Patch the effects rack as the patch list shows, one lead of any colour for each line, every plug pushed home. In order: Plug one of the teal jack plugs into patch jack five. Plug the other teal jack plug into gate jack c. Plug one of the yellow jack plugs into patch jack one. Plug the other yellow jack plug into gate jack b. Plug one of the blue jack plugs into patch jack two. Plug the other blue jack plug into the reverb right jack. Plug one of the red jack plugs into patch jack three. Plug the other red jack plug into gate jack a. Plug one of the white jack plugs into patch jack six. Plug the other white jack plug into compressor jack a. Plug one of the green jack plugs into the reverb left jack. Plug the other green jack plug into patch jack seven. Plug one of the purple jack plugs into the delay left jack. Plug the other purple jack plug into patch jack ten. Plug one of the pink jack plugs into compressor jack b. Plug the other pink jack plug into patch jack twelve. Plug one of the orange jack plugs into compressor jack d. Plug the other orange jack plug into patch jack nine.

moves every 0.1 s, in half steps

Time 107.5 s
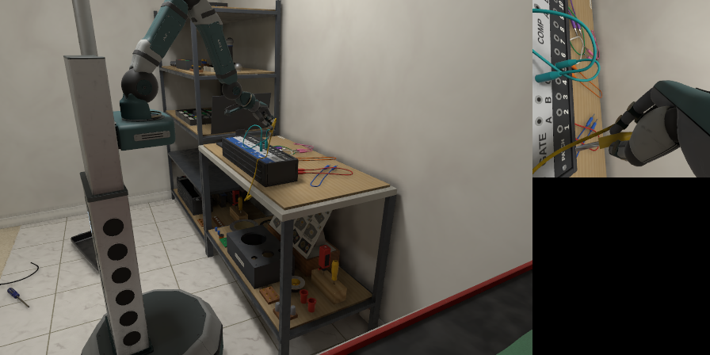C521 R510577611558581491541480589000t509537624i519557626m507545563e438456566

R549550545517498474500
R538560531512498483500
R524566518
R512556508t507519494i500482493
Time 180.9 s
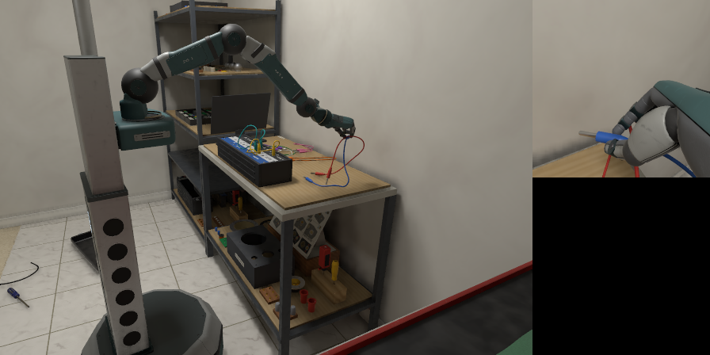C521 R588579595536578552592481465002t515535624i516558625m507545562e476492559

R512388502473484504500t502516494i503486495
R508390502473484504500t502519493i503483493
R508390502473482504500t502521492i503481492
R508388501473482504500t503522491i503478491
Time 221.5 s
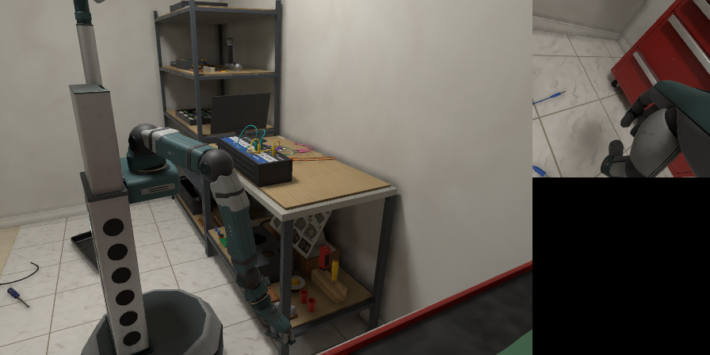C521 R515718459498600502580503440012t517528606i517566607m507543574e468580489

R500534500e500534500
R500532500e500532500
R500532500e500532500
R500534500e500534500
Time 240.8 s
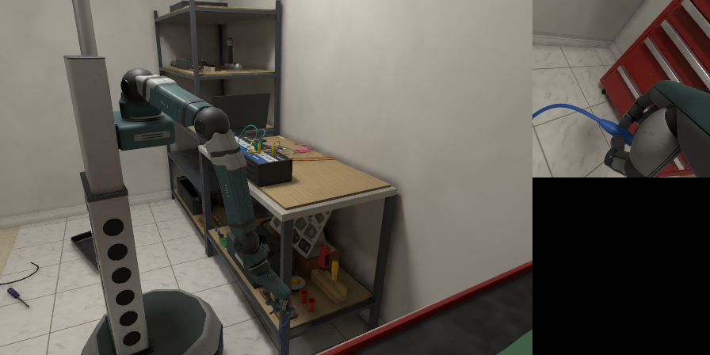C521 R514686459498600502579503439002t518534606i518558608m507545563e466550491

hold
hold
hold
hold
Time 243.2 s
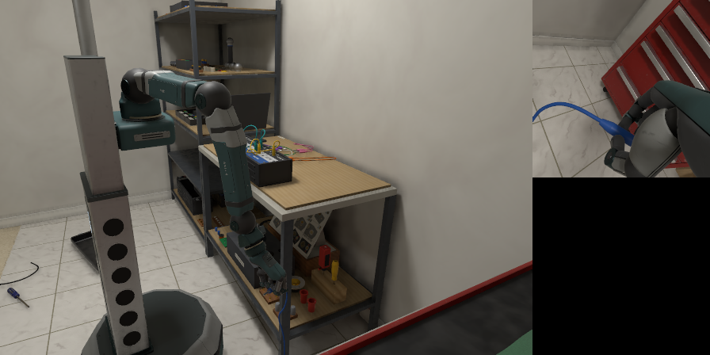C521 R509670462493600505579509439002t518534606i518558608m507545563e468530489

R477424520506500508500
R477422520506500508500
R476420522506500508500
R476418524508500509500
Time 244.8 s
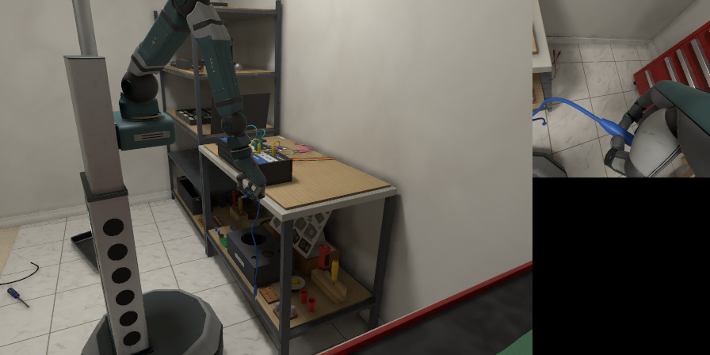C521 R490609498468593517582536457002t518534606i518558608m507545563e452466514

R490440585505480510500
R491444587505478510500
R492448590505476510500
R493454594503474509500
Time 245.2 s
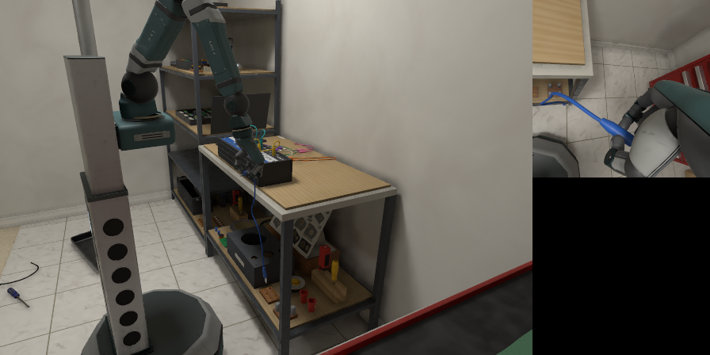C521 R486596516458590513586544473002t518534607i518558608m507545563e445457526

R496462597502472507500
R497470602501470504500
R499480602501470503500
R501486601500470500500
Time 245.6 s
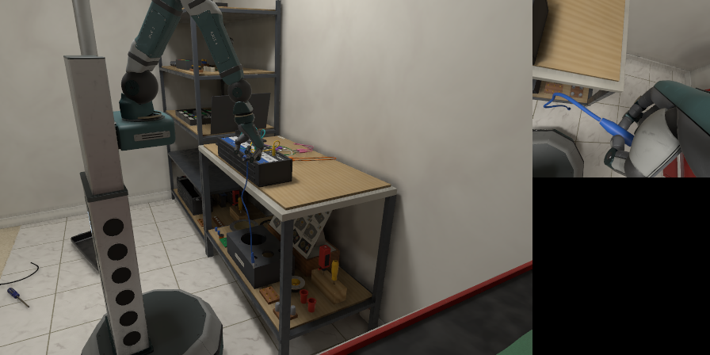C521 R484590535453588504588547491002t518534607i518558608m507545563e440453537

R505492601501470498500
R510496600501470496500
R517498596502472494500
R525500586502476492500
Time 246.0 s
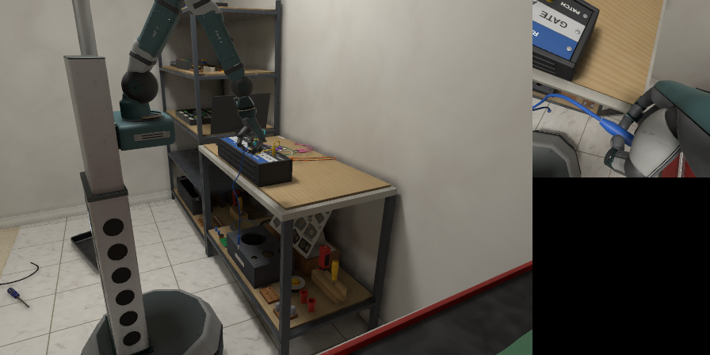C521 R486588554455589495589545510002t518534607i518558608m507545563e439453545

R520500557502484494500
hold
R502500507
hold
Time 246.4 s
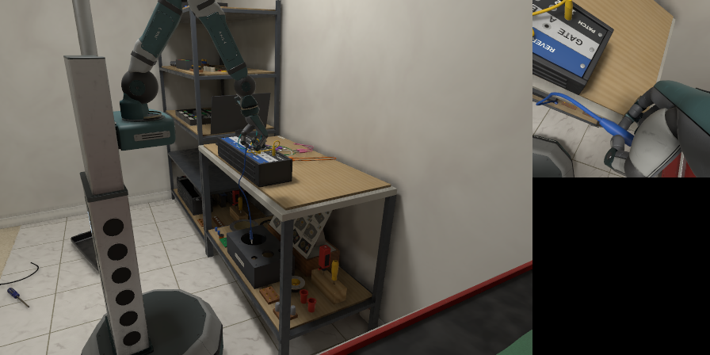C521 R488588560458590492589543516002t518534607i518558608m507545563e440453548

hold
R501500503
R501500503
R501500503
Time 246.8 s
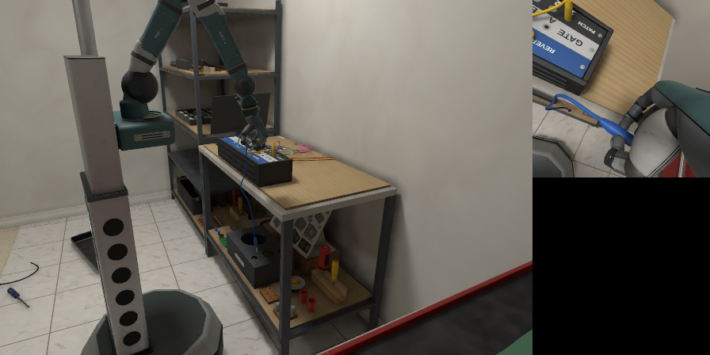C521 R489588561458590492589543516002t518534607i518558608m507545563e440453548

R501500503
hold
hold
hold
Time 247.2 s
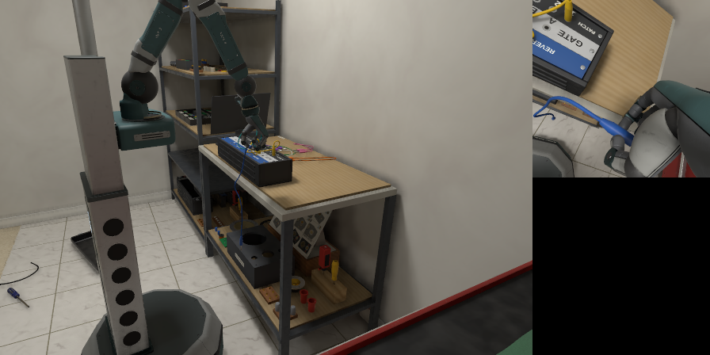C521 R489588561458590492589543516002t518534607i518558608m507545563e440453548

hold
hold
hold
hold
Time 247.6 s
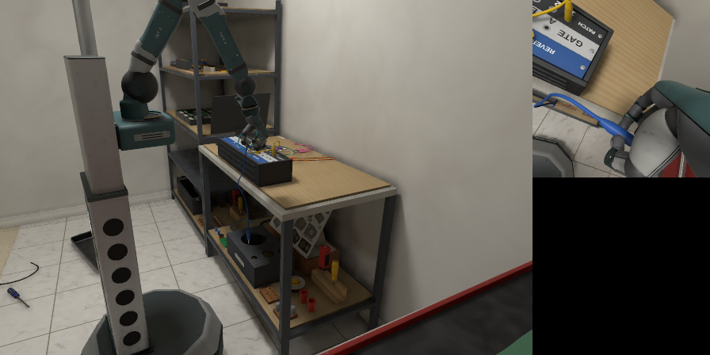C521 R489588561458590492589543516002t518534607i518558608m507545563e440453548

hold
hold
hold
hold
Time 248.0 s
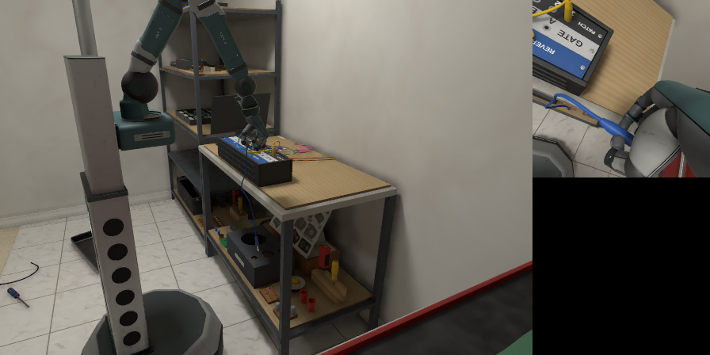C521 R489588561458590492589543516002t518534607i518558608m507545563e440453548

hold
hold
hold
hold
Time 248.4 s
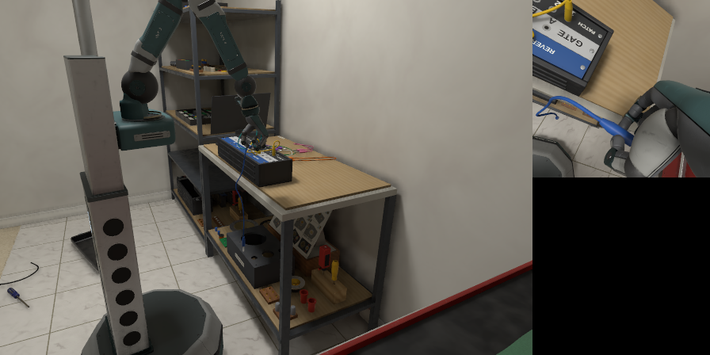C521 R489588561458590492589543516002t518534607i518558608m507545563e440453548

hold
hold
hold
hold
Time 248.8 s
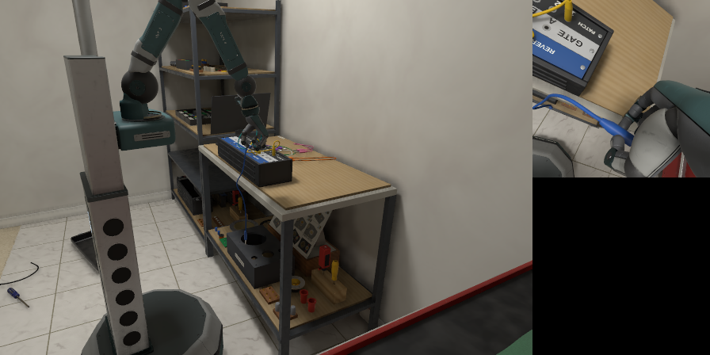C521 R489588561458590492589543516002t518534607i518558608m507545563e440453548

hold
hold
hold
hold
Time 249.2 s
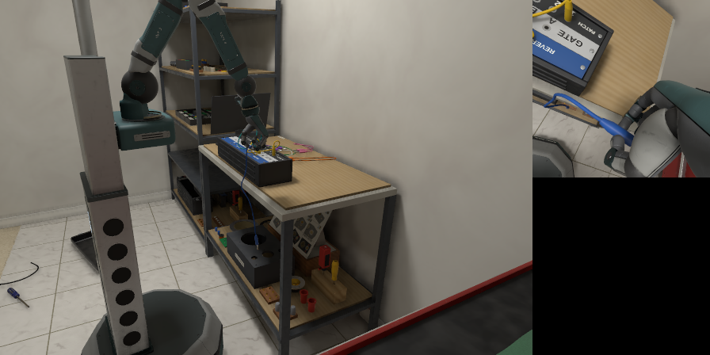C521 R489588561458590492589543516002t518534607i518558608m507545563e440453548

hold
hold
hold
hold
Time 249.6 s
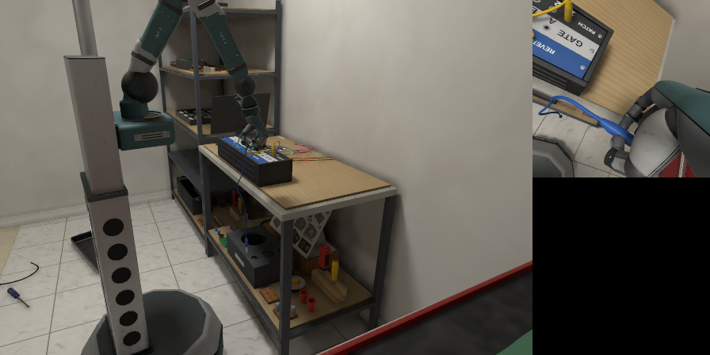C521 R489588561458590492589543516002t518534607i518558608m507545563e440453548

hold
hold
hold
hold
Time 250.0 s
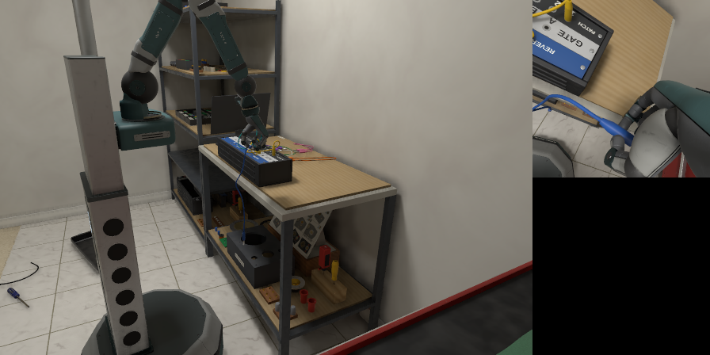C521 R489588561458590492589543516002t518534607i518558608m507545563e440453548

hold
R521502526501494496500
R543504550503488490500
R559506559502488486500
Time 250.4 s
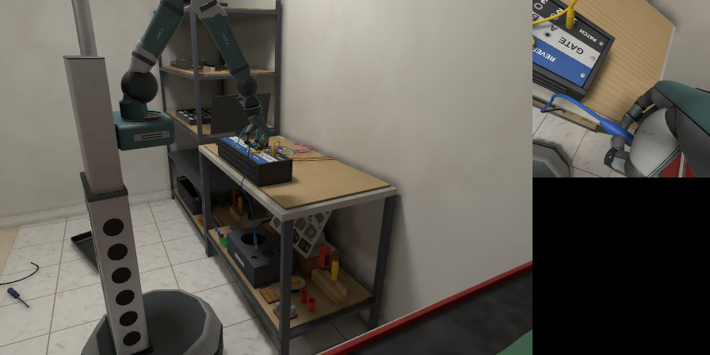C521 R493589565461592491589540520002t518534607i518558608m507545563e442455550

R565508552505490485500
R567508547505494485500
R570510544506494483500
R571514542506496483500
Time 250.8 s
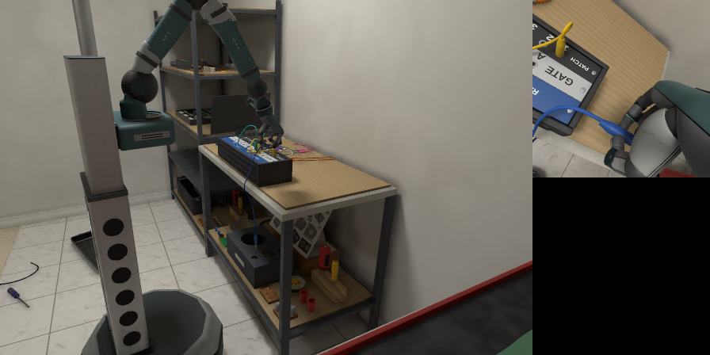C521 R507591575471595492592530526002t518534607i518558608m507545563e449459555

R569518539506496483500
R570524537505496485500
R569532535504498487500
R566540530504498487500
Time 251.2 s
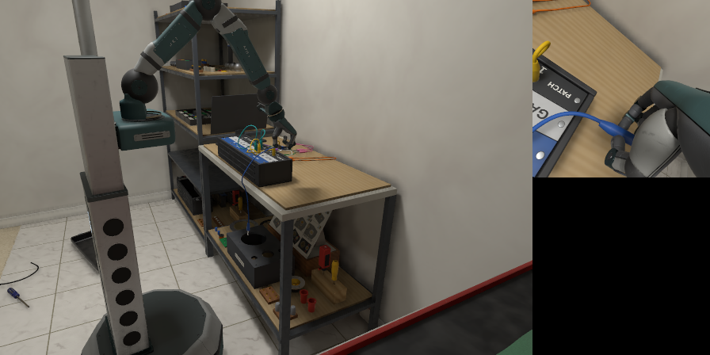C521 R522596583481598494594520529002t517534606i518558608m507545563e457467559

R563546527504500487500
R558552521504500489500
R555556518503500490500
R553558517503500490500
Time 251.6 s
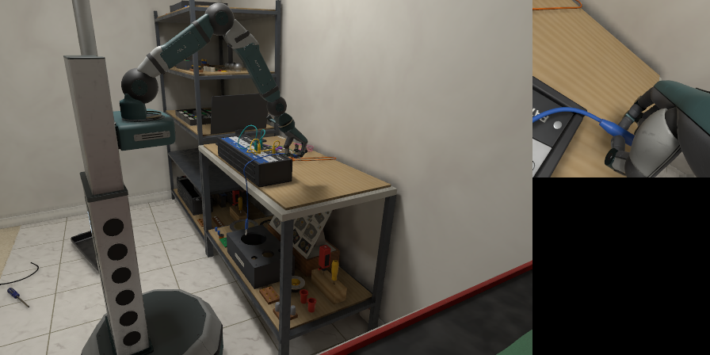C521 R535606588488599496595512530002t517534606i518558608m507545563e466478562

R551558517503500490500
R548558513502500492500
R546558513502500492500
R543560510503500490500
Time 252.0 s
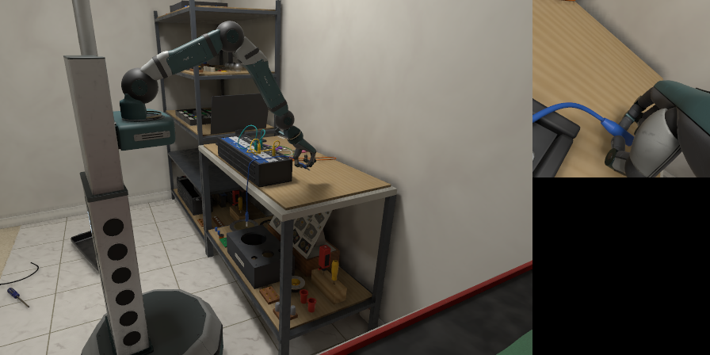C521 R545618591493600498595507530002t517534606i518558608m507545563e474492564

R537560508504500489500
R532556504504502489500
R528552503503502490500
R527548500502502492500
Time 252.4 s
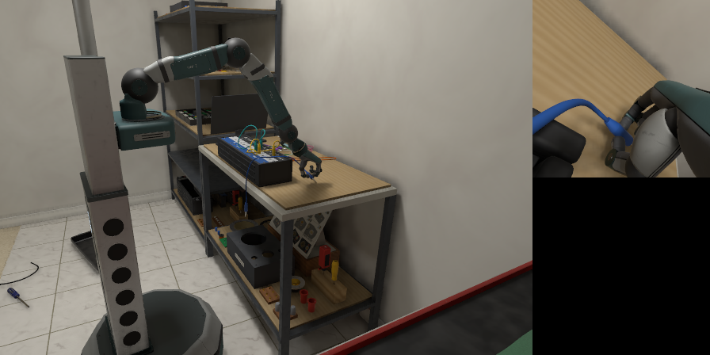C521 R552630593500600500595500530003t517534606i518558608m507545563e478504566

R523542499502500492500
R513526498
hold
hold
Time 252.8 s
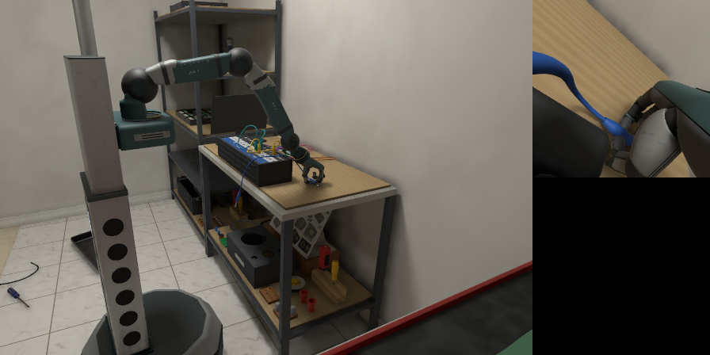C521 R555636593503600501595496530003t517534606i519557607m507545563e480511566

hold
hold
R500500500500500500500
hold
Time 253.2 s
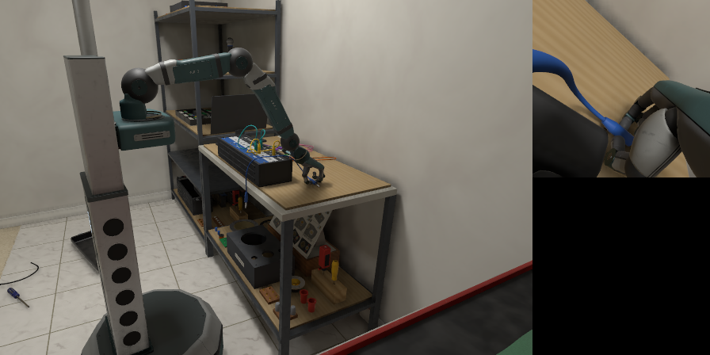C521 R555635593504600501595496530003t517534606i519557607m507545563e480511566

hold
hold
hold
hold
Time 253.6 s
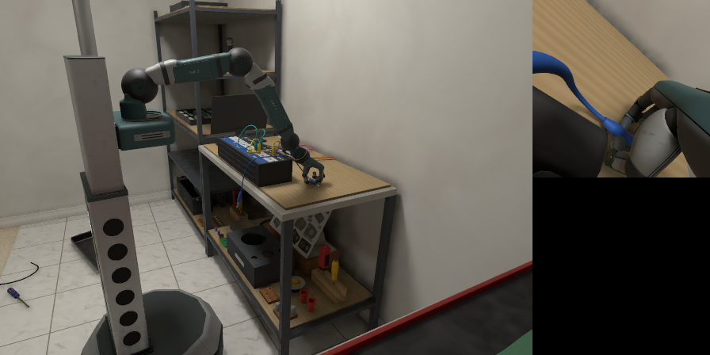C521 R555635593504600501595496530003t517534606i519557607m507545563e480511566

hold
hold
hold
hold
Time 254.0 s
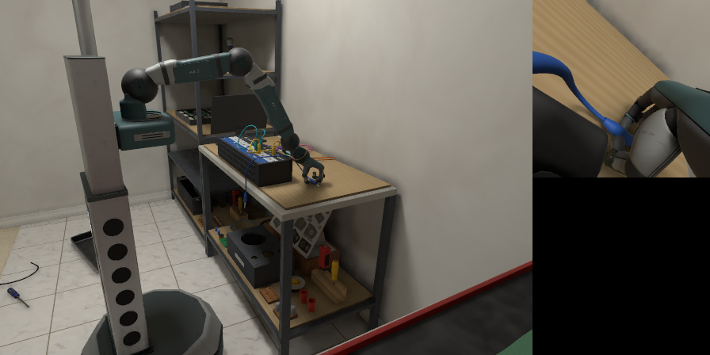C521 R555635593504600501595496530003t517534606i519557607m507545563e480511566

hold
hold
hold
hold
